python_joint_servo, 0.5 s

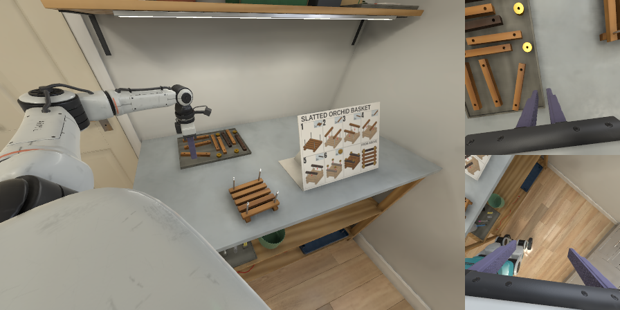R joints -10 132 36 92 -46 106 -154, 367 -351 410, 0 0 -100, 0 -100 0, 128. L joints 109 83 -117 87 93 -82 -25, 403 550 77, 0 0 -100, -48 -88 0, 21. Torso joints 392. Base. Head 43 40. Camera 132 58 520, 56 52 -64, 68 -73 0
right.servo_j([-0.179, 2.300, 0.636, 1.608, -0.806, 1.842, -2.686])
right.gripper.move(0.128)
left.servo_j([1.904, 1.447, -2.041, 1.514, 1.621, -1.437, -0.443])
left.gripper.move(0.021)
torso.move(0.392)
base.move(0.000, 0.000, 0.000)
head.move(0.751, 0.699)

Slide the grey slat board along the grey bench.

left.servo_j([1.884, 1.446, -2.047, 1.516, 1.619, -1.408, -0.440])
